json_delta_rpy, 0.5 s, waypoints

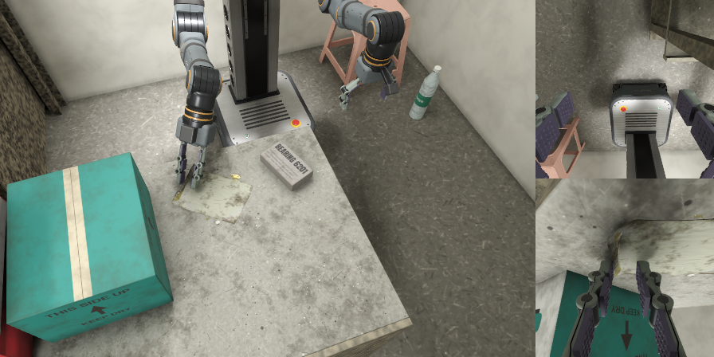R 672 -399 811, 46 -39 -80, 64 77 0, 26. L 597 96 829, 0 0 -100, 0 -100 0, 106. Camera 1212 -388 1590, -52 18 -84, 32 95 1

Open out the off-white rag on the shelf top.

{"right": {"position": {"x": -8.9, "y": -11.2, "z": 0.7}, "rotation": {"roll": -0.1, "pitch": -0.1, "yaw": 0.0}}, "left": {"position": {"x": 0.0, "y": 0.2, "z": 0.0}, "rotation": {"roll": -0.1, "pitch": -0.1, "yaw": 0.0}}}
